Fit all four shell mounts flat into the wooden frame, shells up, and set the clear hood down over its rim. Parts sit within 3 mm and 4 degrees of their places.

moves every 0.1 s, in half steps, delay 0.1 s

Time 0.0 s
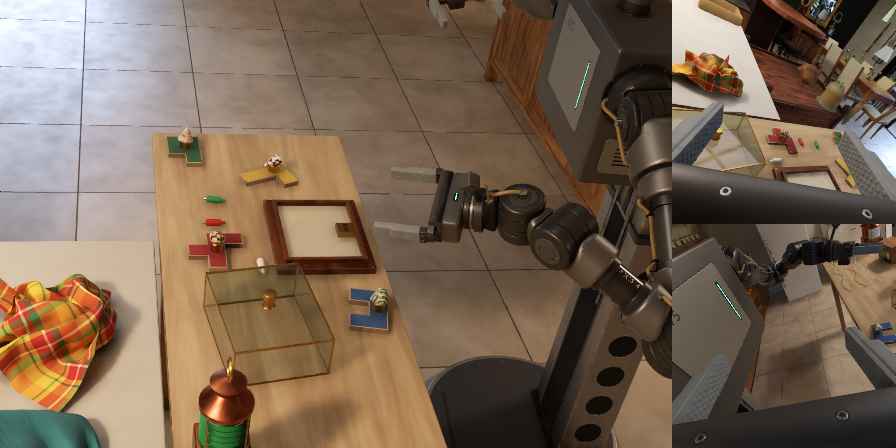C535 R592693704530524408405517474110e595714816 L549721582405518526521473594110e662732528

hold
B504500505
B515500519
L498502498 B528501538
L491506495 B539502553
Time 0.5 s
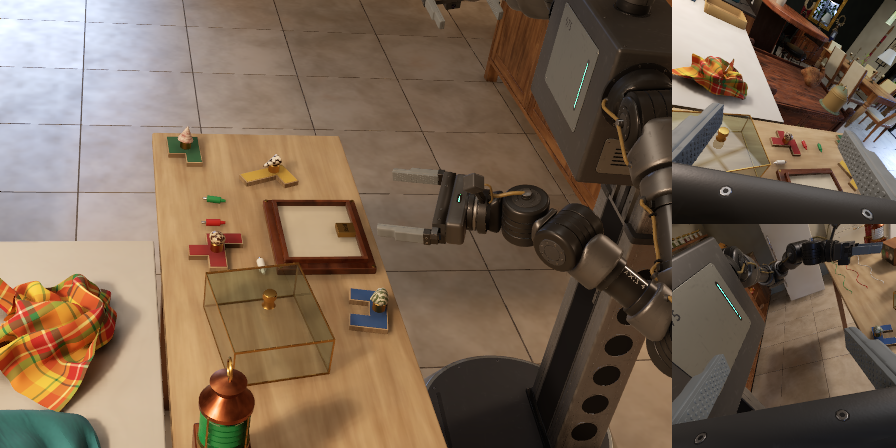C535 R586693700535524409407517468110e581714812 L550721575404518521515474595110e665732528

B547503561
R495500494 B549503562
L502500498 B545502558
B537502547
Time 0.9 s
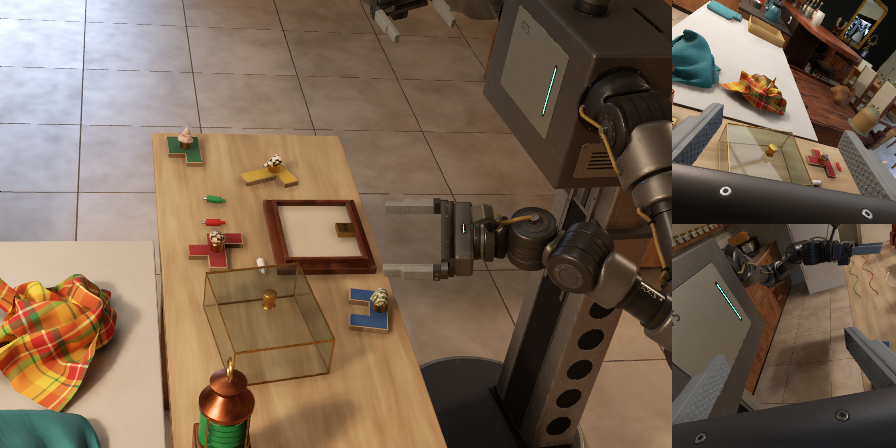C535 R562693679551524418414518452110e538714789 L549722550402518503498473596110e673732526

B525501533
B512500515
R507498505 L503496506
hold
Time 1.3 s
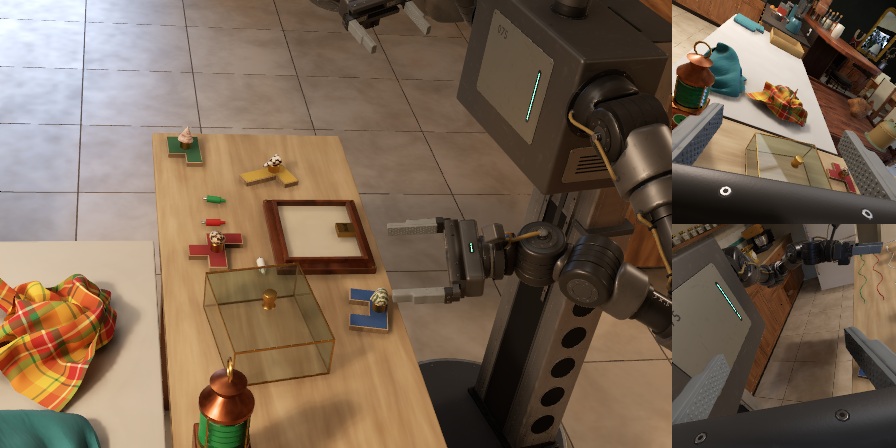C535 R555693672556524421417517447110e525714781 L550722542402518497492473596110e675732526

hold
hold
hold
R498510478507498507500
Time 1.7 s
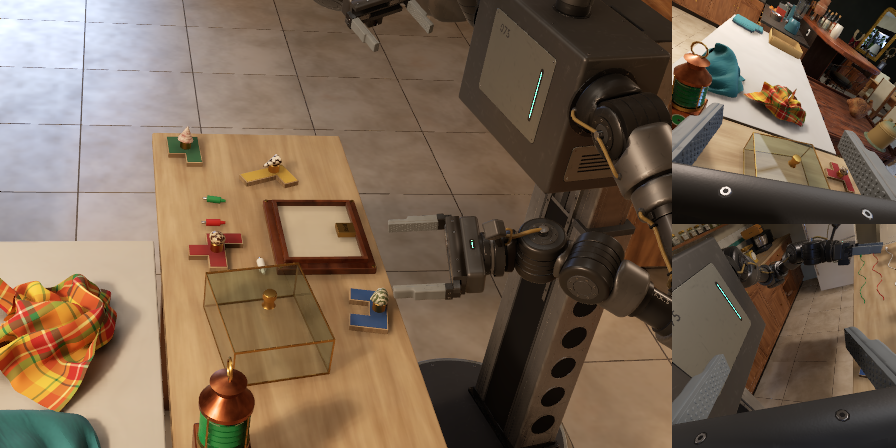C535 R556693673556524421417517447110e526714781 L550722543402518497492473596110e675732526

R500518460512494517500
R498530430516490527500
R496542408521488530500
R495552398521488530500
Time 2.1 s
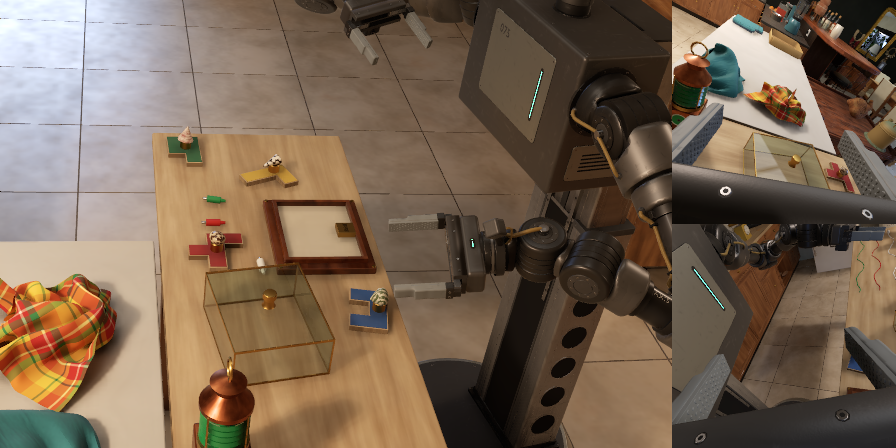C535 R555699660556541428418510443110e512709760 L550721543402518497492473596110e675732526

R497556400521488530500
R497558404521488530500e462446365
R498560406521486530489e473428378
R498566406521486528500e484422387
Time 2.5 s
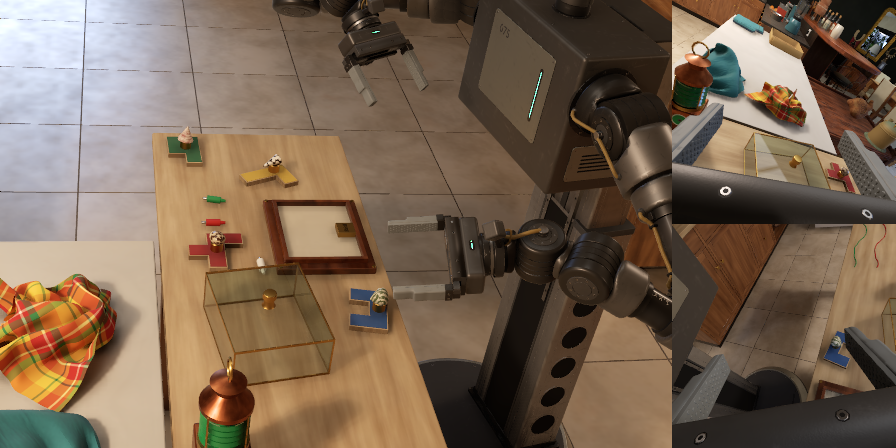C535 R555711640551562441423502436110e504699732 L550721543402518497492473596110e675732526

R496570408520486526475e494436384
R496574412520488524500e502446385
R498580416518488522483e512458388
R499584420516486521500e522472390
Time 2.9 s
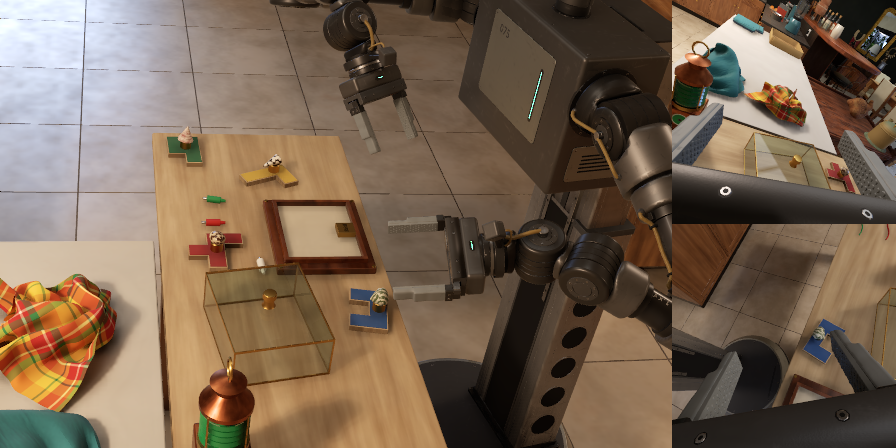C535 R555726621545578456430499428072e504687708 L550722543402518497492473596110e675732526

R499588424516486519490
R502594430516488517500
R504600435514490517500
R505606445511492513500
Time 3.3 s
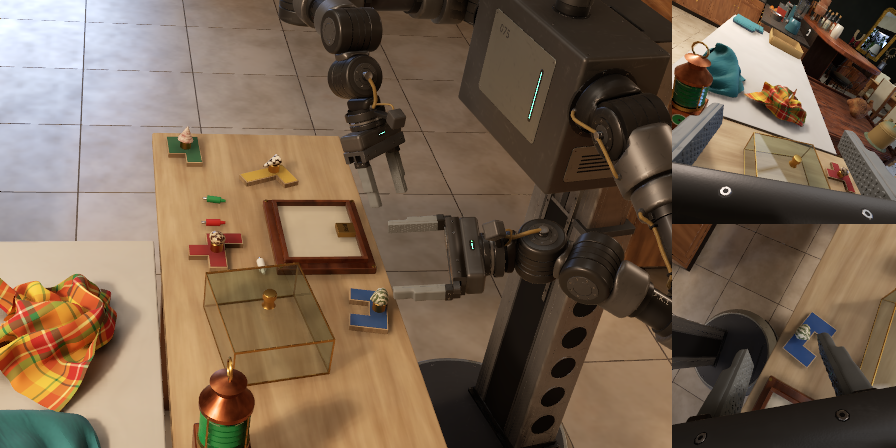C535 R555745607538587469438499422062e511687687 L550722543402518497492473596110e675732526

R508608455509492511500
R507598467507494507500
R508588477505496506500
R507570487502498504500
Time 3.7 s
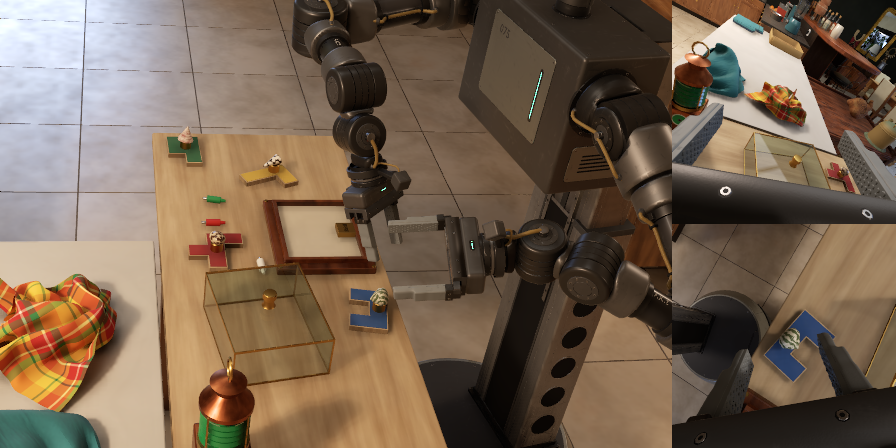C535 R557765599534591476442500419062e518695675 L550722543402518497492473596110e675732526

R505550493
R504528498
hold
hold
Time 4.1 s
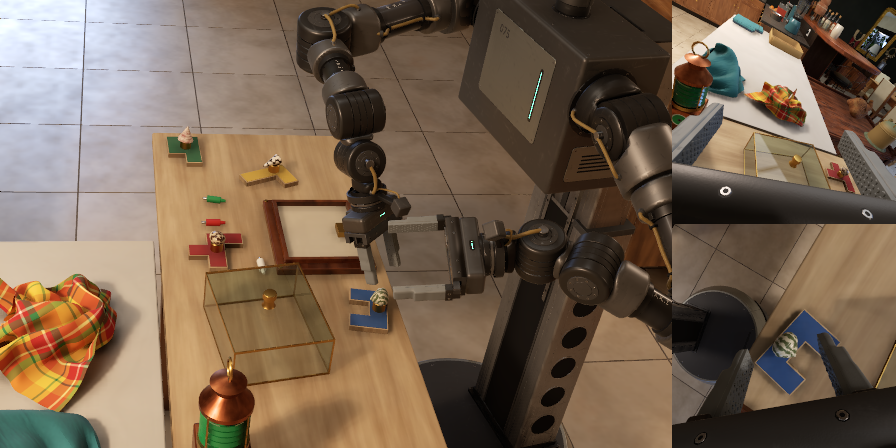C535 R558772598533591477442500418062e520699673 L550721543402518497492473596110e675732526

hold
R502514500
R504530500
R506550497
R508558495
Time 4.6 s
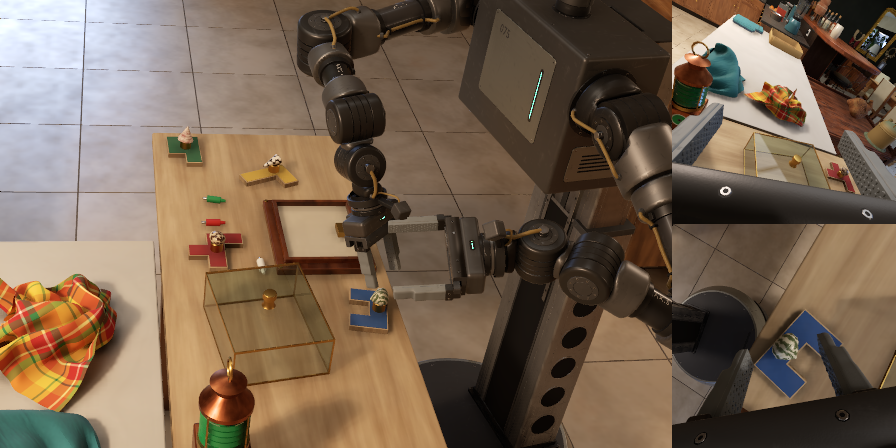C535 R558776598533591477442500418062e520703672 L551722543402518497492473596110e675732526

R508558497
R506546497
R504536500
R502526500
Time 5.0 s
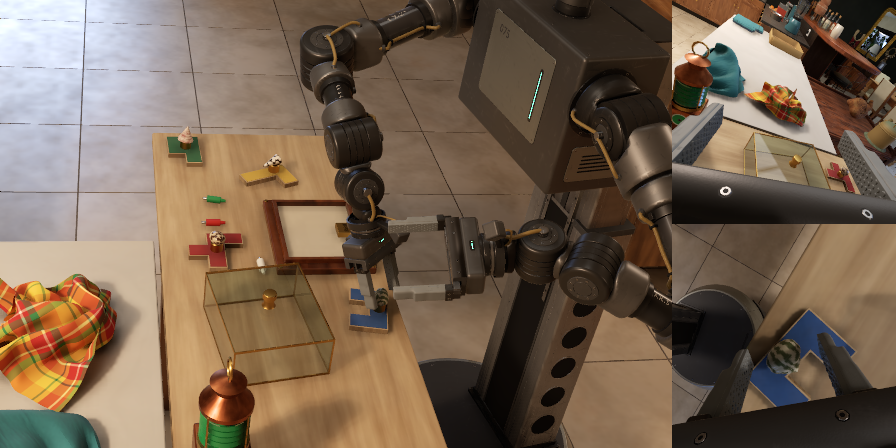C535 R560787597533591477442500418062e523709671 L550722543402518497492473596110e675732526

R502514500
hold
R500500500
hold
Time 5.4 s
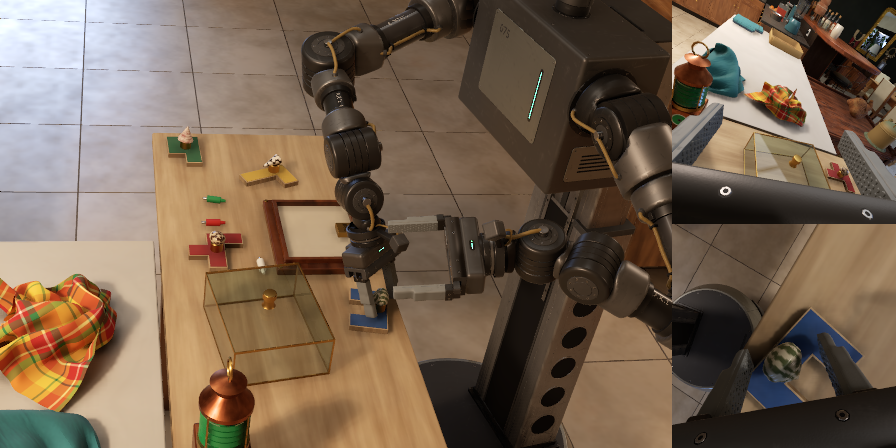C535 R560790597533591477442500418062e523710671 L550721543402518497492473596110e675732526

hold
R500500500500500500460
R500500500500500500460
R500500500500500500460
R500500502500500500460
R500498502500500500465
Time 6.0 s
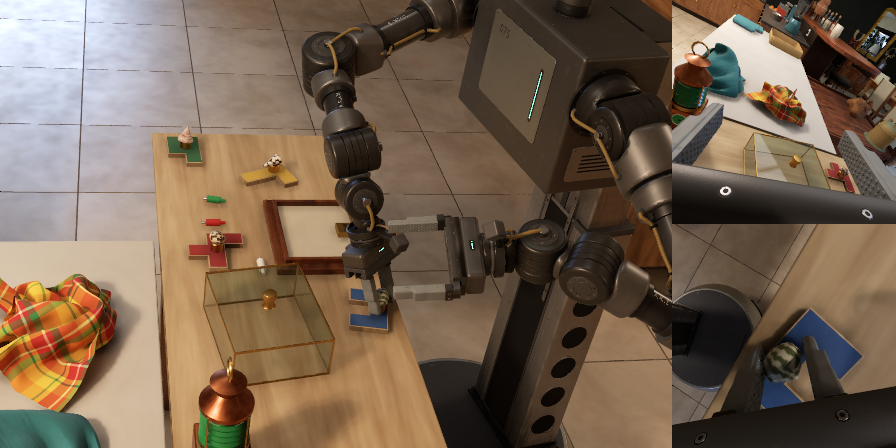C535 R560790597533591477442500419031e523710671 L550722543402518497492473596110e675732526

hold
hold
R500500500
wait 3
R496478502500508500500
R493456507500520500500
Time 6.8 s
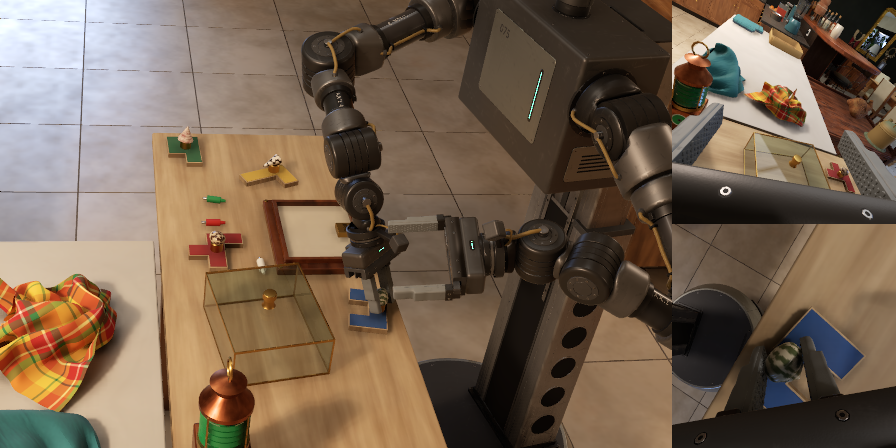C535 R560790597533591477442500419031e523710672 L550722543402518497492473596110e675732526

R478446522500544500500
R465452537500566500500
R456460548500578500500
R453470552500582500500
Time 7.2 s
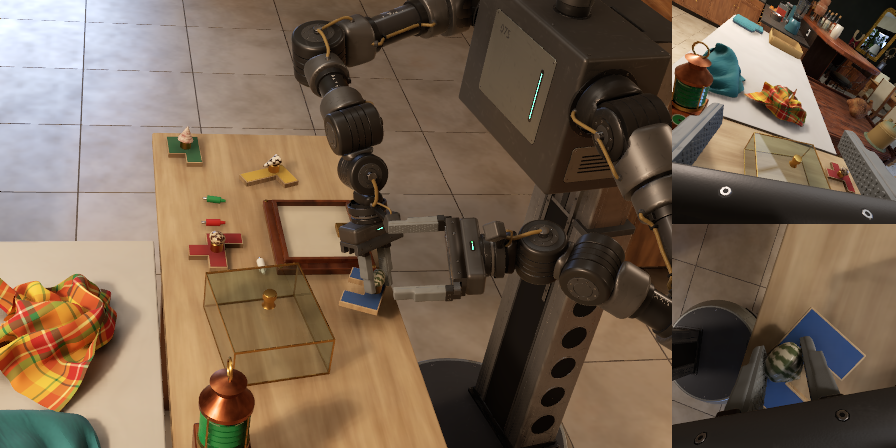C535 R555780602522591466417500444031e515708683 L551722543402518497492473596110e675732526

R451476555500584500500
R451480557500584500500e478478542
R451484557502582500500e480452524
R449488559502582500500e483430510
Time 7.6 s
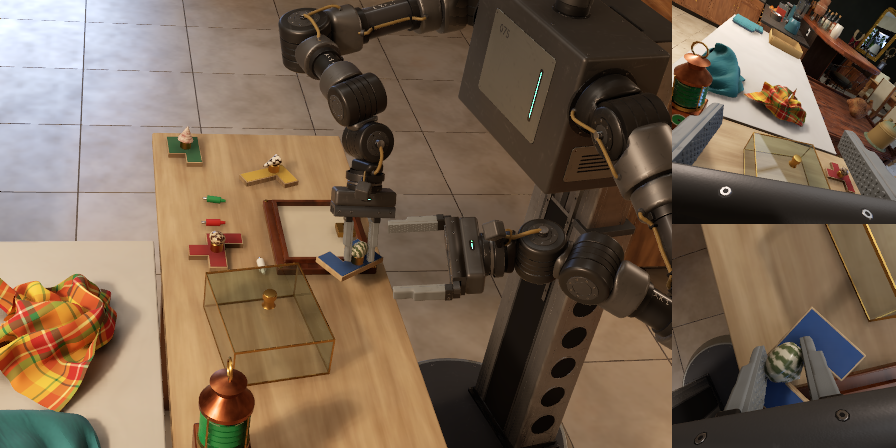C535 R544775614500591459400500500031e510704692 L550722543402518497492473596110e675732526

R449490561502582500500e490418495
R447490563500584500500e498402482
R450494565500584500500e509400471
R450494567500584500500e517408464
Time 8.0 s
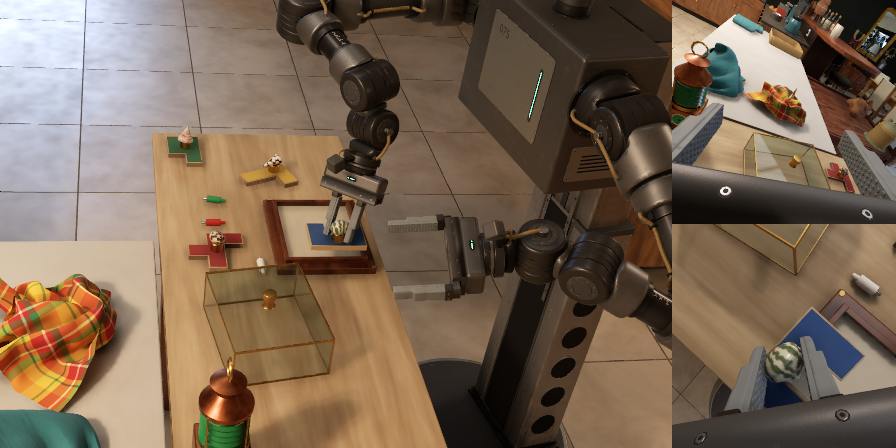C535 R533773626478591466417500555031e510686690 L550721543402518497492473596110e675732526

R452498569502584500500e521426464
R452498567502584500500e519440470
R454502566502584500500e523444468
R456504566500584500500e518460476
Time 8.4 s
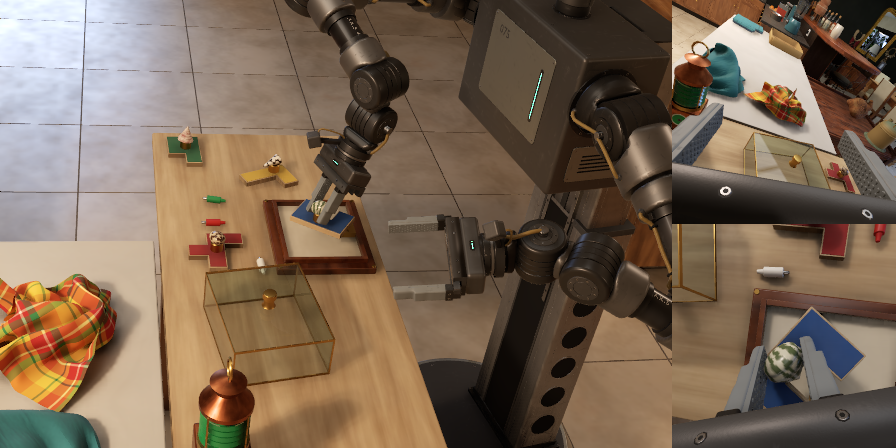C535 R523772640463591484461500592031e514673684 L551721543402518497492473596110e675732526

R460508566500584500500e507482491
R464512564500582500500e505490493
R467520555500574500500e505500491
R476526540500560500500
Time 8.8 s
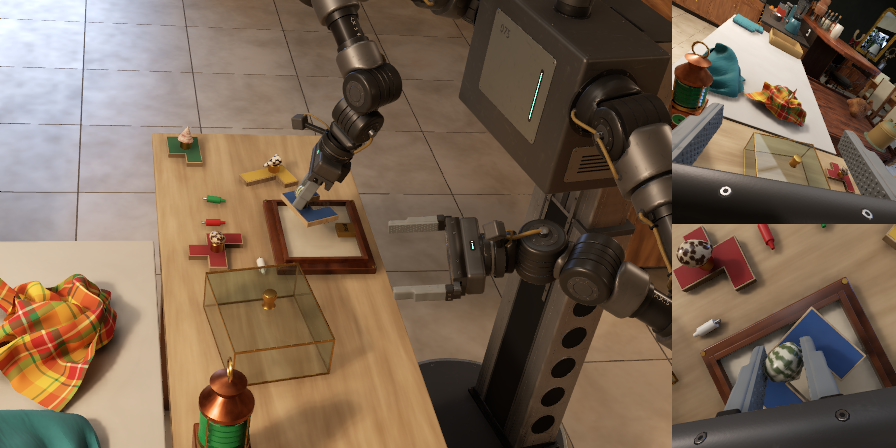C535 R515775653460591507519500598031e515670682 L550722543402518497492473596110e675732526

R488534523502538500500
R497534508
R502524502500502500500
hold
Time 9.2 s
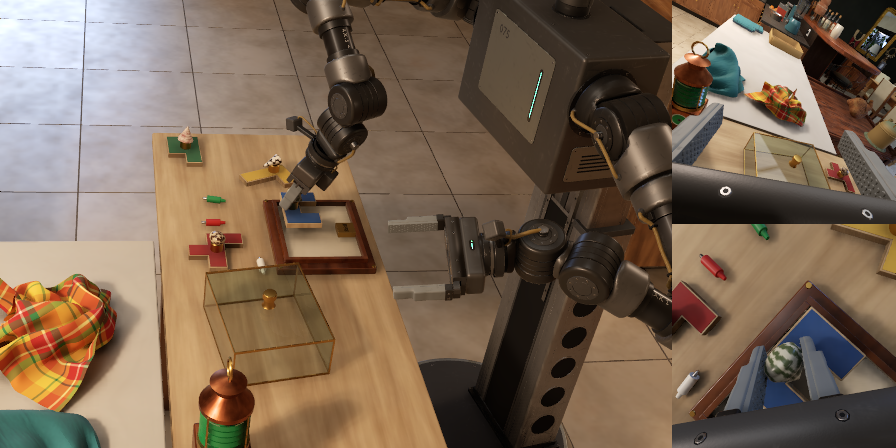C535 R512781657463591517541499591031e515676681 L550722543402518497492473596110e675732526

hold
R500498500
hold
hold
R500500502
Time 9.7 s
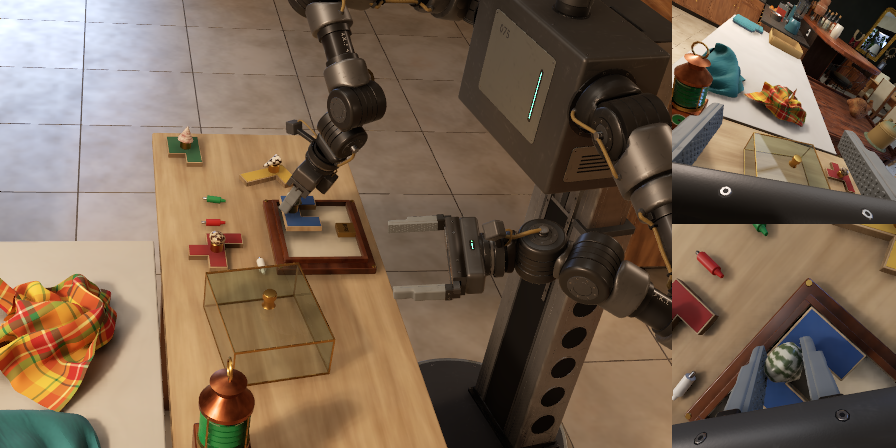C535 R512782657463591517541500591031e515676681 L550722543402518497492473596110e675732526

R500502502
R500506502
R500508500
R500508500
R500508500
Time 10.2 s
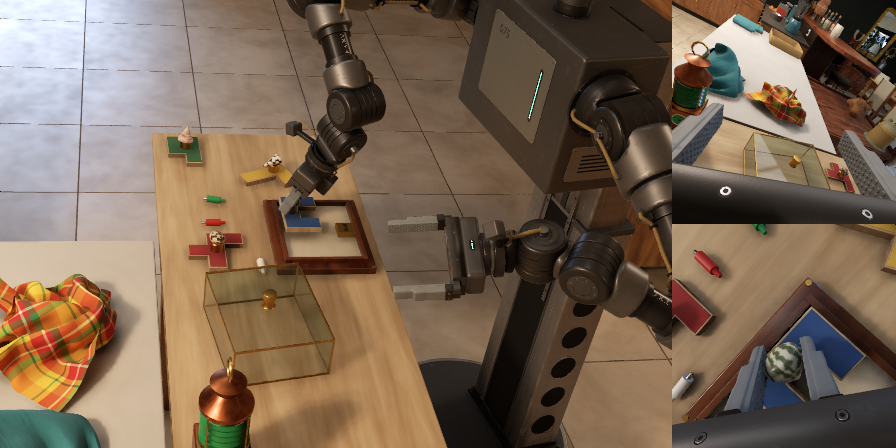C535 R512783657463591516540500591031e514677681 L550722543402518497492473596110e675732526

R498510502
R498510502
R498508502
R498506502
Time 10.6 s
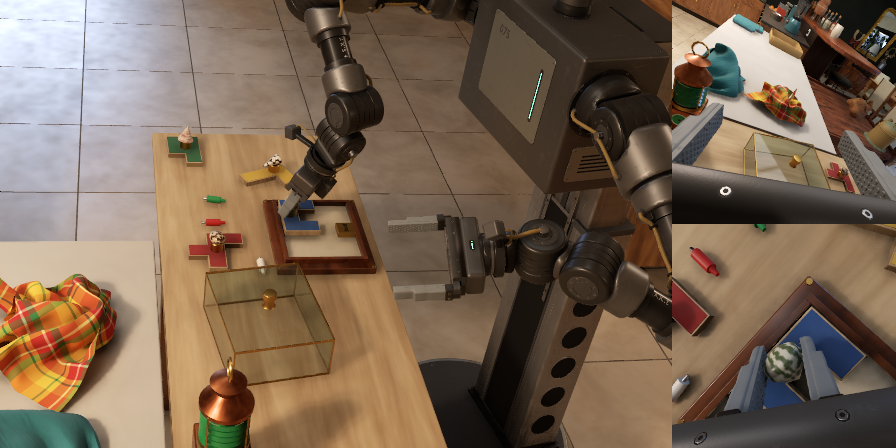C535 R512785658463591517540500591031e514679681 L550721543402518497492473596110e675732526

R498506500
R500504500
hold
hold
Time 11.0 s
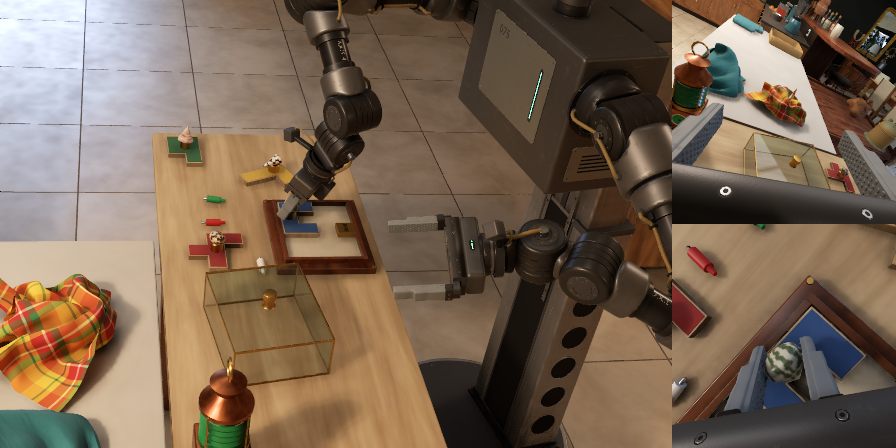C535 R512786658463591516541500591031e514680681 L550722543402518497492473596110e675732526

hold
hold
hold
R500498502
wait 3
R500500500500500500514
hold
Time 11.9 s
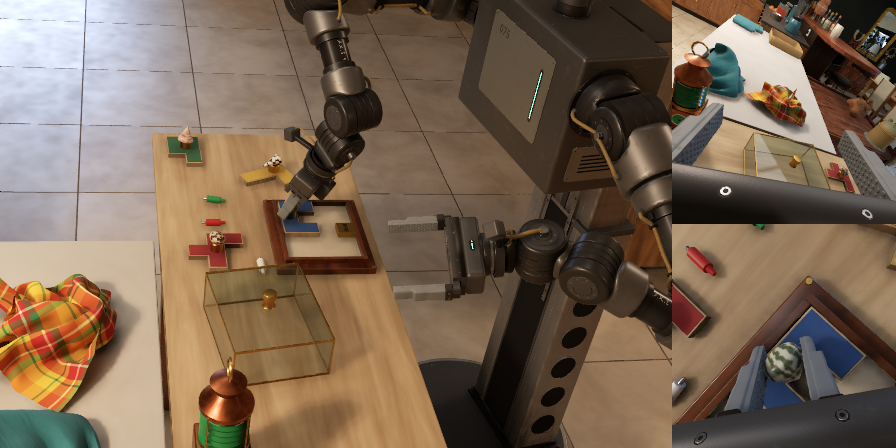C535 R512786658463591516540500591031e514680682 L550722543402518497492473596110e675732526

hold
hold
hold
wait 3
R500476500
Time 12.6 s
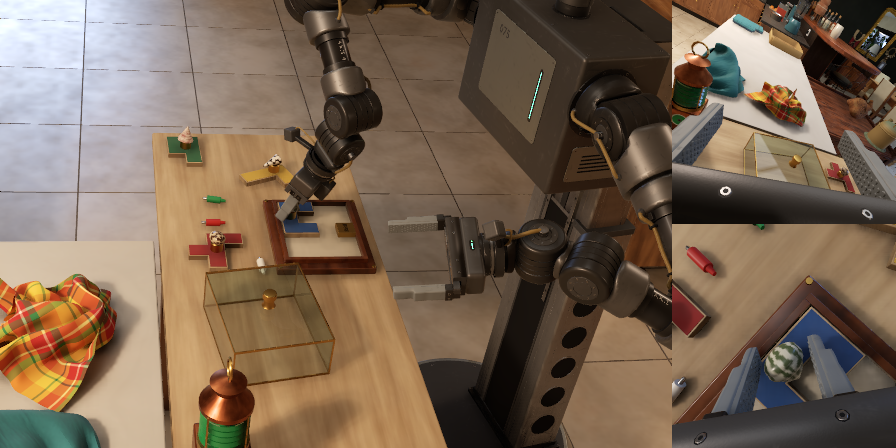C535 R512786658463591517540500591045e514680681 L550722543402518497492473596110e675732526

R498450504500498500500
R496428520498486500500e495432535
R494426543500474498500e487424561
R488440571500460498500e478436594
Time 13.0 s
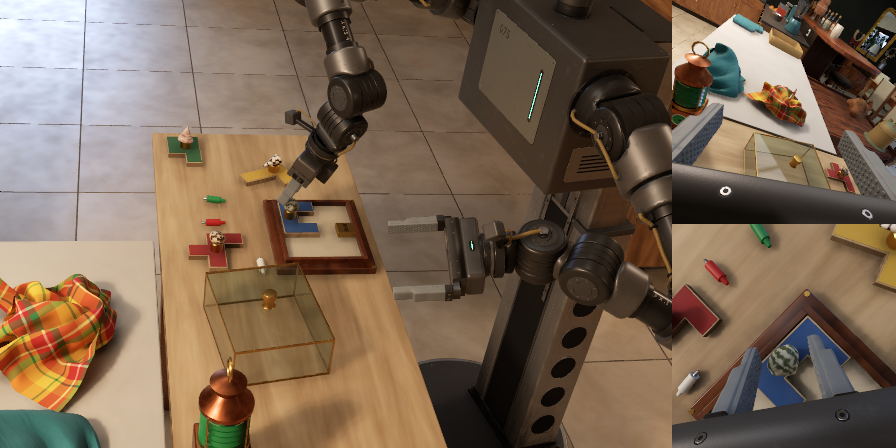C535 R511773662462592513532500595045e513668688 L551722543402518497492473596110e675733526

R484464594500450498505e471460623
R483482604500446498500
R483490606500446498508e474506677
R485498606500446500500e483542710
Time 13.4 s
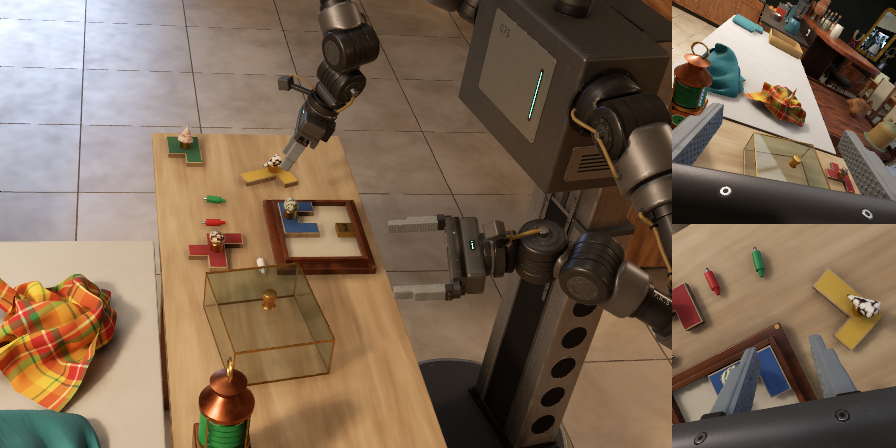C535 R508768682461592498495500600053e507663718 L550722543402518497492473596110e675733526

R487502602500448500500e506560724
R486508594502452500500
R489514577502458500500
R491518551500468500500
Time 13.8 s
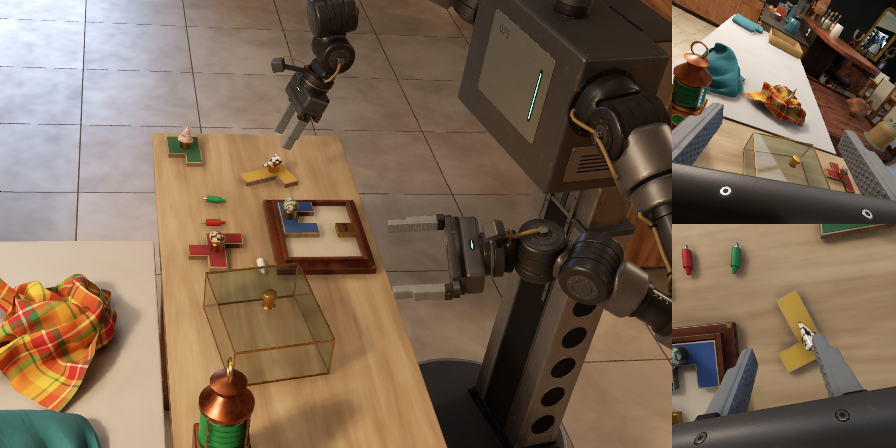C535 R505769700464592485462500593053e511674760 L550721543402518497492473596110e675733526

R493520529500478500500
R495516512500488500500
hold
hold
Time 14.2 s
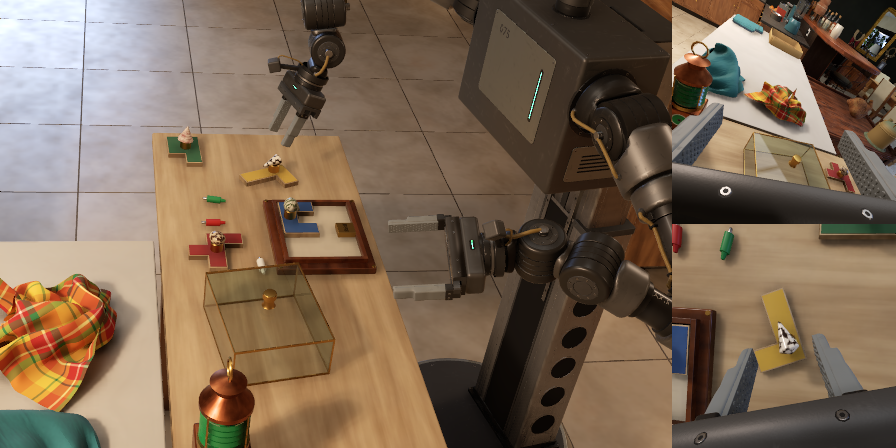C535 R504772704466592482453500588053e515679771 L550721543402518497492473596110e675732526

hold
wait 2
R500516500
R500532500
R500550500
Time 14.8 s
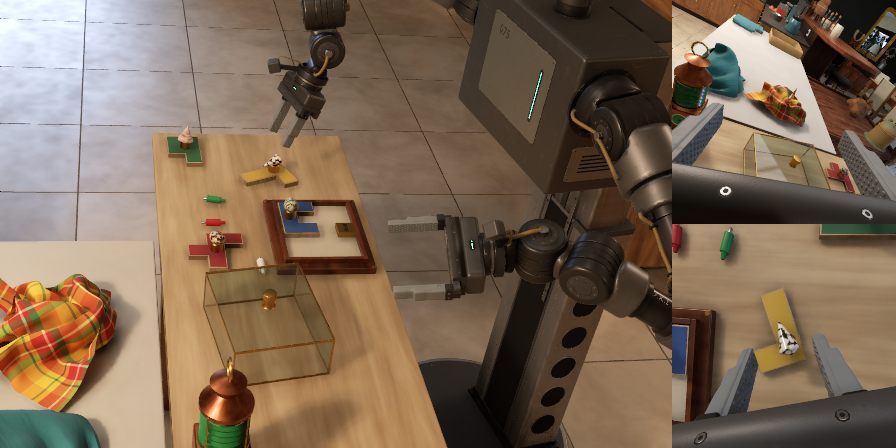C535 R504774704466592482453500588053e515681770 L551721543402518497492473596110e675733526

R496560498500498500500
R496558498
R496548500500500500500e504546504
R498536500e506540503
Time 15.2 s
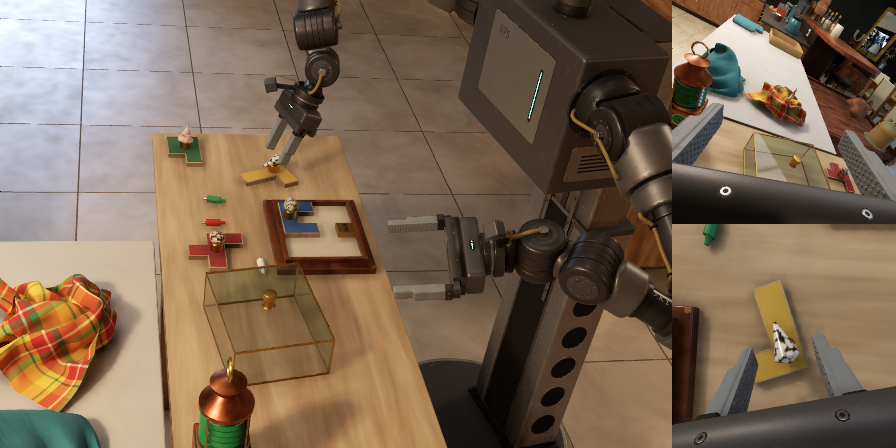C535 R503786704466592482452500588053e514691770 L550721543402518497492473596110e675732526

R498526498
R498514498
hold
R500500500
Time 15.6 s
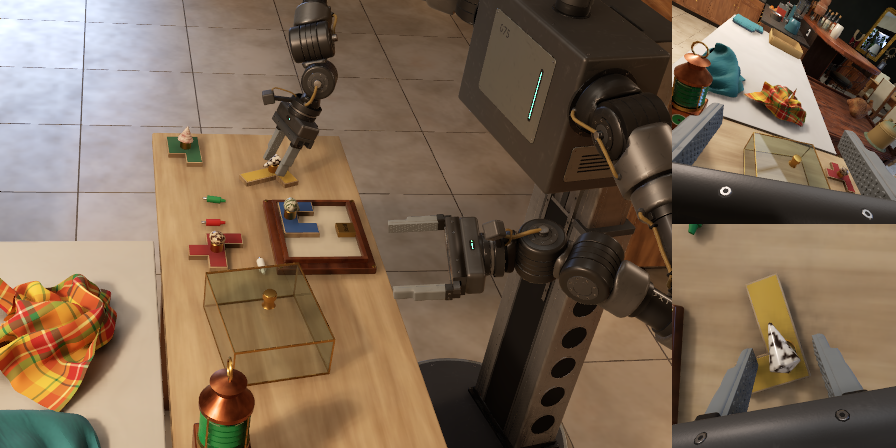C535 R503791704466592482453500588053e515695770 L550722543402518497492473596110e675733526

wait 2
R500500500500500500460
R500500500500500500460
R500500500500500500460
hold
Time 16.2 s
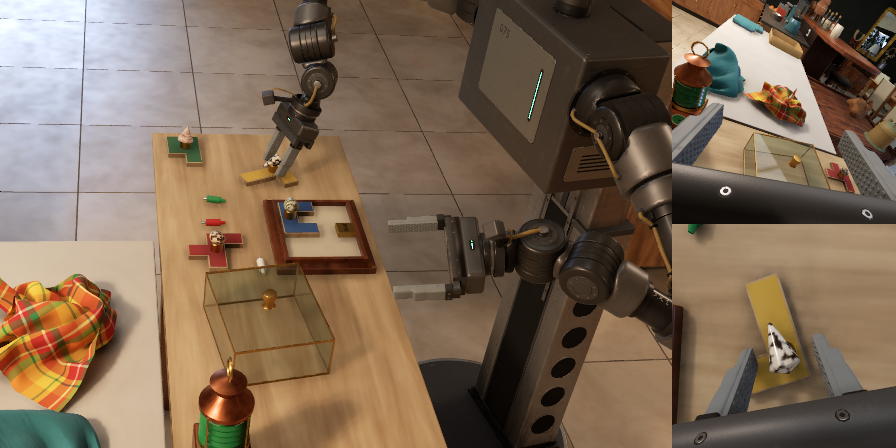C535 R503791704466592482453500588045e515695770 L550721543402518497492473596110e675733526

R500500500500500500462
hold
hold
hold
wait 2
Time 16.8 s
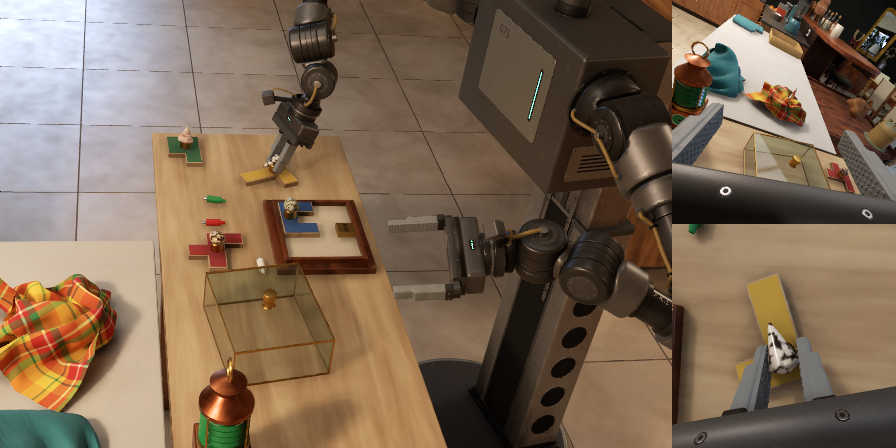C535 R503791704466592482453500588025e515695771 L550721543402518497492473596110e675733526

R500474500
R500448496500496500500
R506426477500472500500
R512422457500448500500
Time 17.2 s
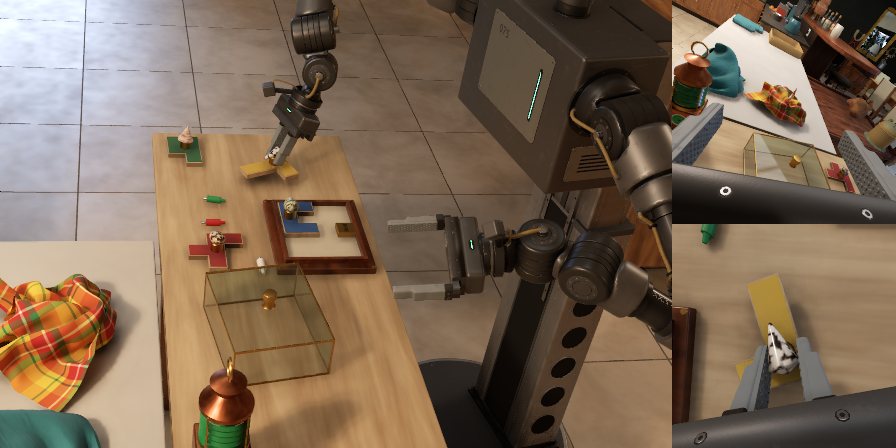C535 R503782702467592479446500584025e515689772 L550722543402518497492473596110e675733526

R516434436500432500500
R519450424500422500500e490470481
R521466418500418500500e483476465
R523472416500418500500e478482454
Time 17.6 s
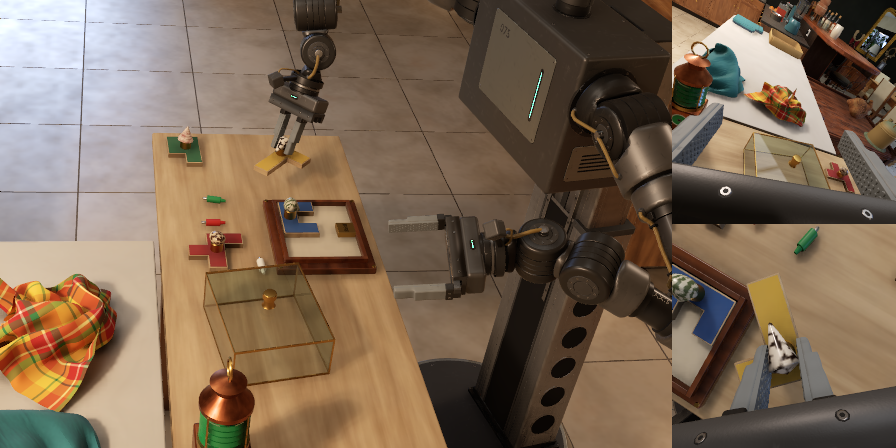C535 R507771688482592466411500546025e513682768 L550721543402518497492473596110e675733526

R525478415500420498500e475490444
R525482417500420498500e472488436
R523488420498418500500e473488424
R523492420498418500500
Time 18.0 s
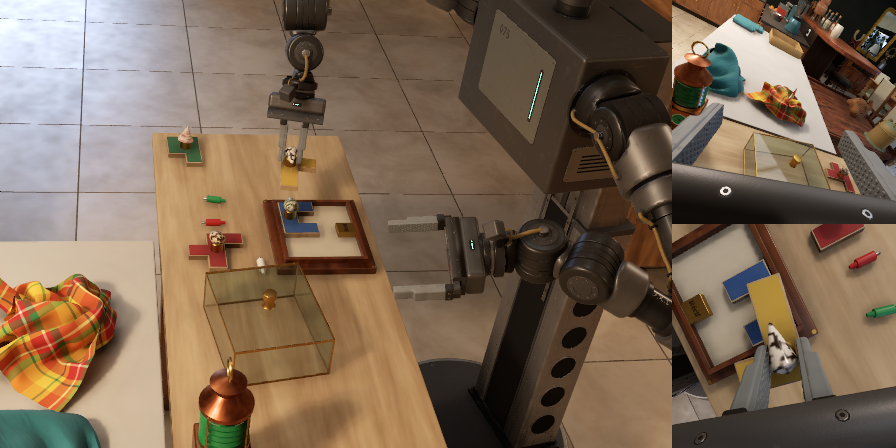C535 R512767671504592462401500489025e508680754 L550721543402518497492473596110e675732526

R525496421500418500500
R525496421500418500500
R523500424500420500500
R521506426500420500500
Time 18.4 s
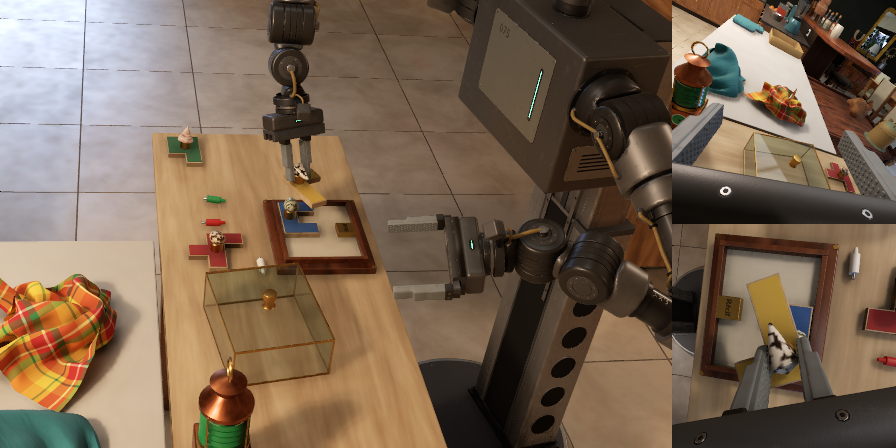C535 R517767655525592471423501437025e504678733 L550722543402518497492473596110e675733526

R521510426498418500500e504484361
R520514428498420500500
R518520430500420502500
R516530434500422502500
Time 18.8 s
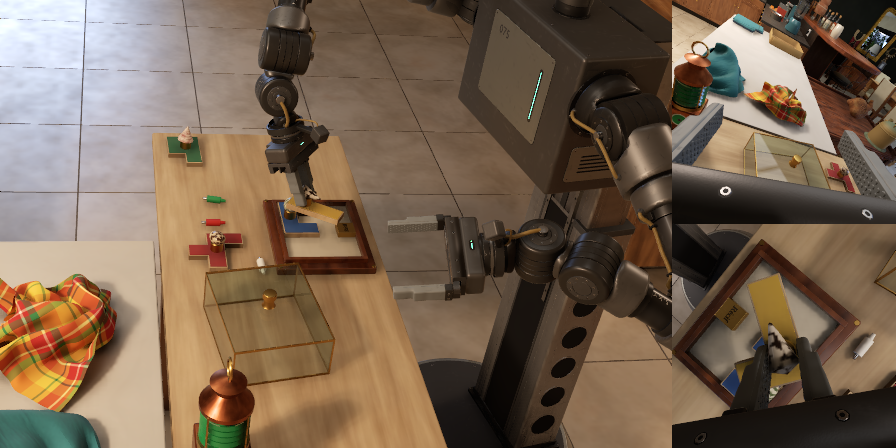C535 R521770640538592489470501404025e507675703 L550722543402518497492473596110e675732525

R513542447500432500500
R509550463500444500500
R504548482498466502500
R502542496
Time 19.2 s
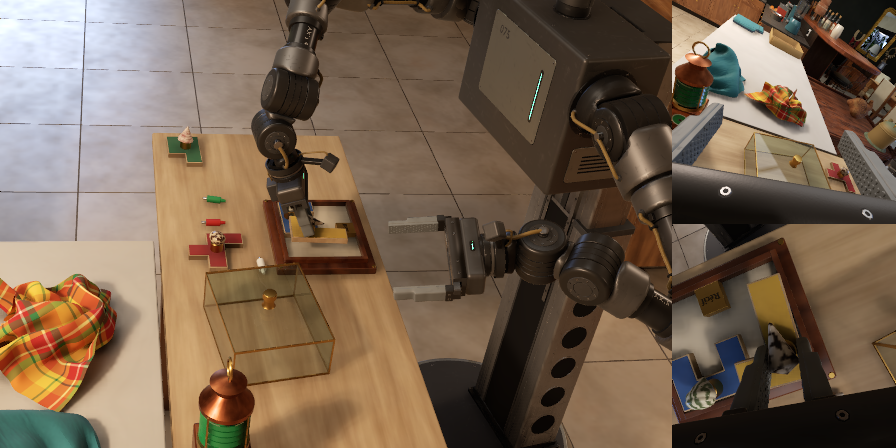C535 R524779631539592504510501400025e515679681 L551722542402518497492473596110e675732525

R498524502
R498508502500500500500
hold
hold
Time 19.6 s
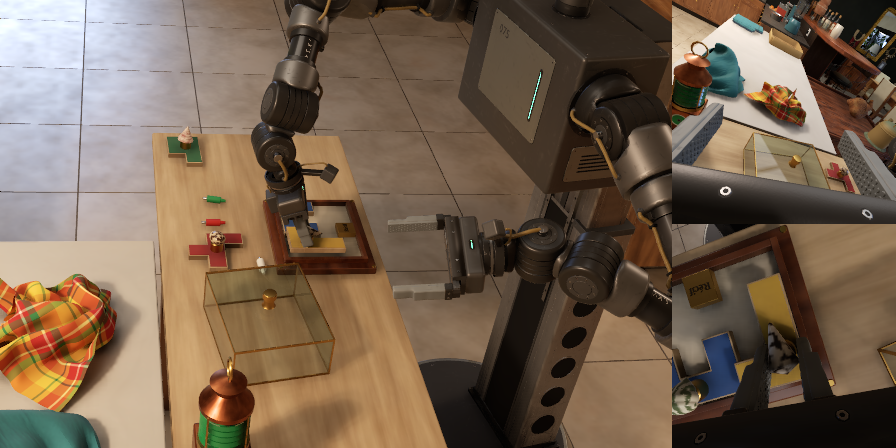C535 R523782631538592504511500401025e515681680 L550721543402518497492473596110e675733526

hold
R500502504500498498500
R500504504
R502506502
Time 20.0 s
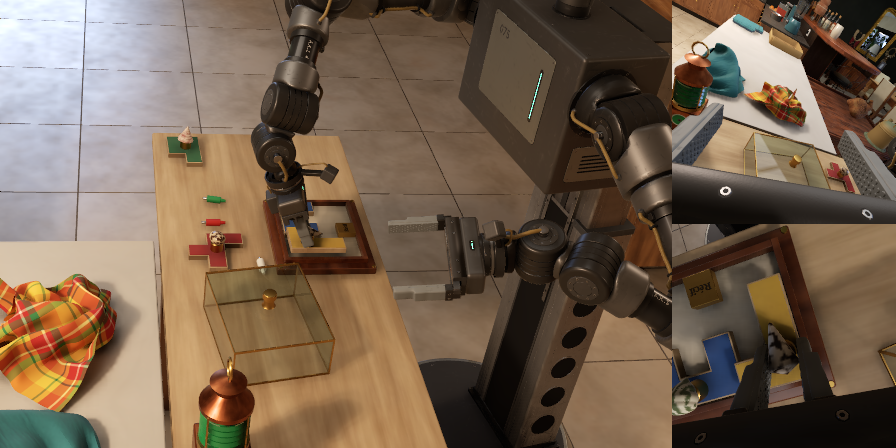C535 R524783631539592505512500401025e515682680 L550721543402518497492473596110e675733526

R502506500
R500508500
R498508502
R498508502
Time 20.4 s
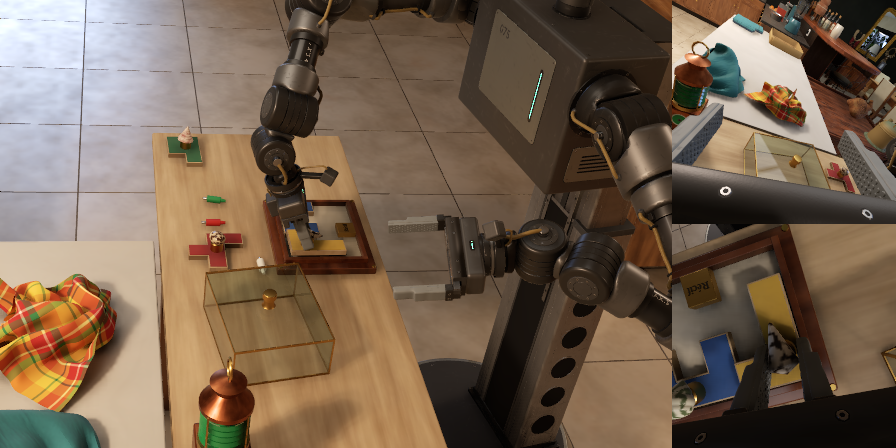C535 R524784631539592505512500401025e515683679 L551722543402518497492473596110e675733526

R498510500
R498510498
R500508498
R500506498
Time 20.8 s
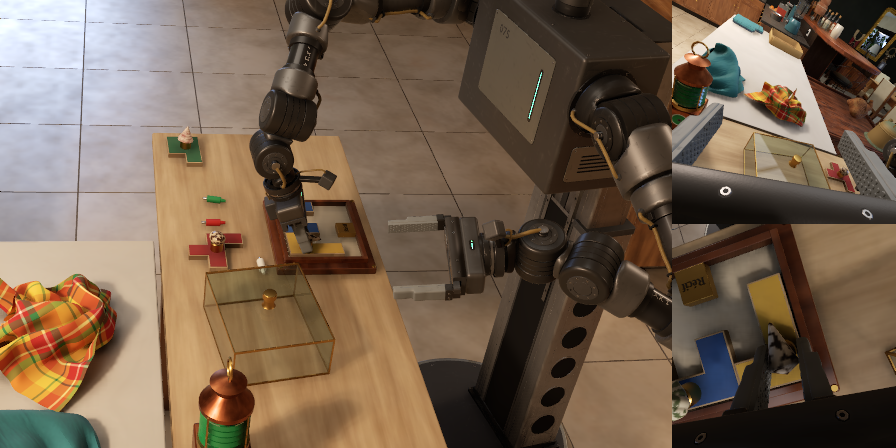C535 R523786631539592505512500401025e515685679 L550722543402518497492473596110e675733526

R500504500
hold
hold
R500502502500500500514
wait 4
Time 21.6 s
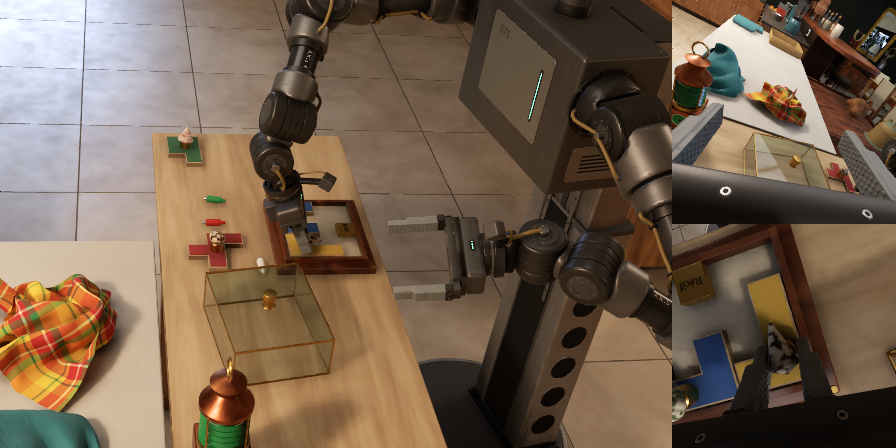C535 R523787631539592505512501401025e515685678 L551722543402518497492473596110e675733526

hold
hold
hold
hold
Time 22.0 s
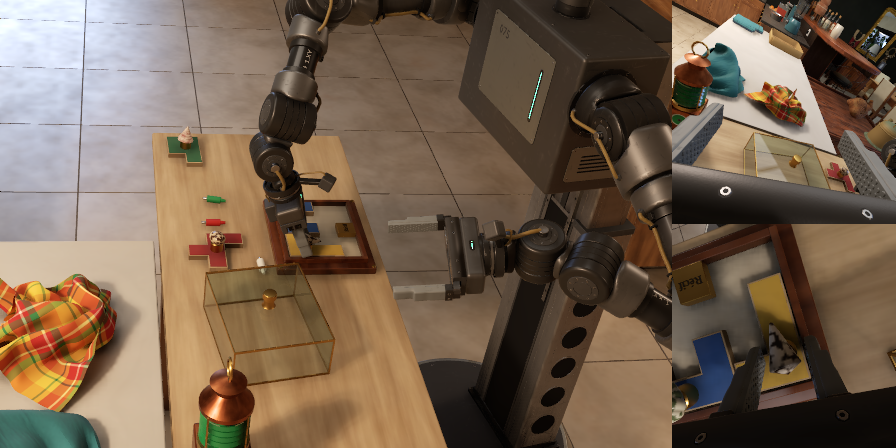C535 R523787631539592505512501401039e515685678 L550722543402518497492473596110e675733526

hold
R494476499500508500500
R484454499500520500500
R464442499500544500500
R444446499500562498503
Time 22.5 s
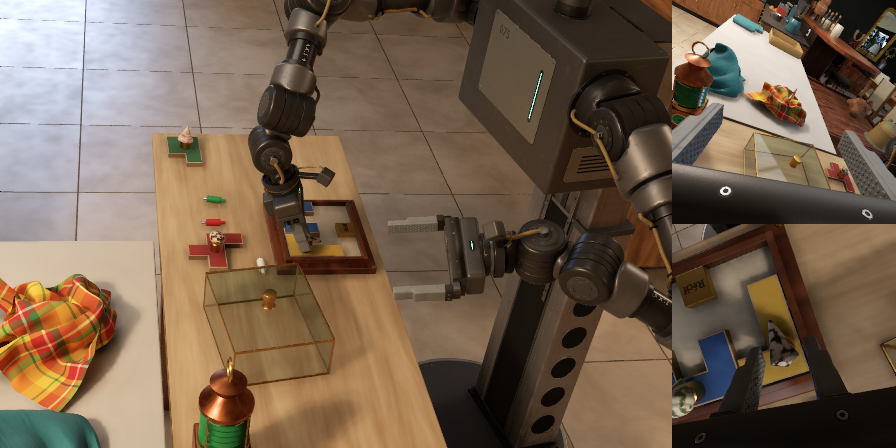C535 R521781631539592501502501400039e513681684 L550722543402518497492473596110e675733526

R426454499500574498500
R419466497500578498510
R417476497498580500500
R417480497498580500507
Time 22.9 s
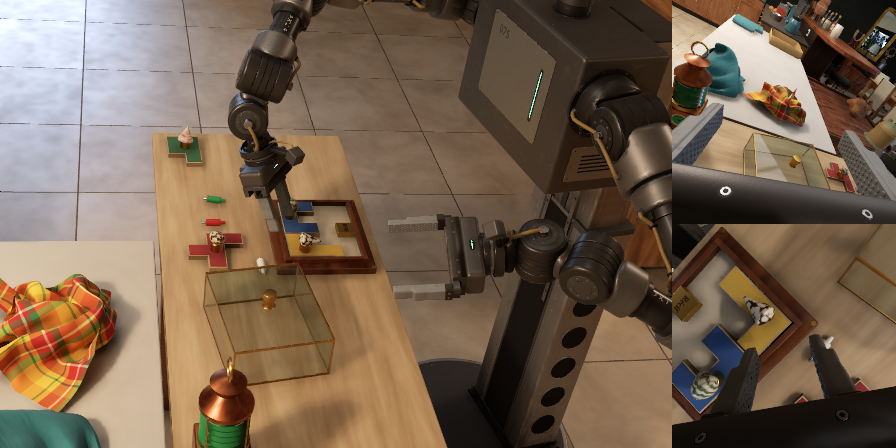C535 R506772630535592481451501413049e507682698 L550721543402518497492473596110e675733526

R415484498498580500500
R417490497498578500500
R424498499498570500500
R438504500498560500500
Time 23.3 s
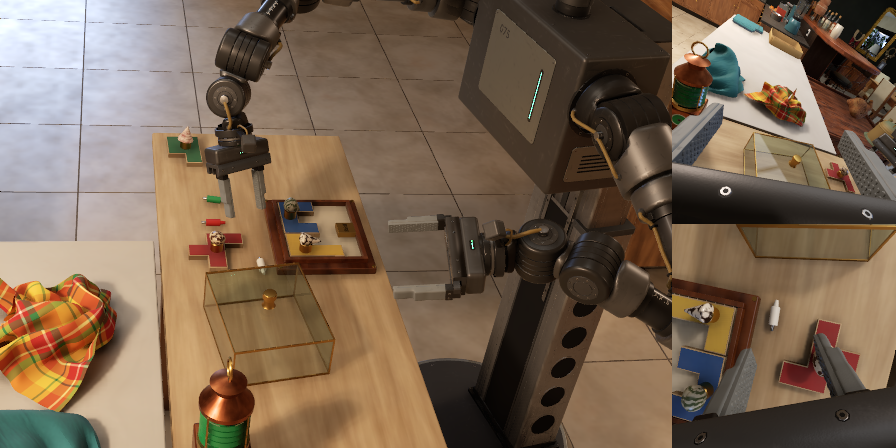C535 R489769630519591464412500452056e505685708 L550721543402518497492473596110e675733526

R458512498500546500500
R474514498500532500500
R490510497500516500500
hold
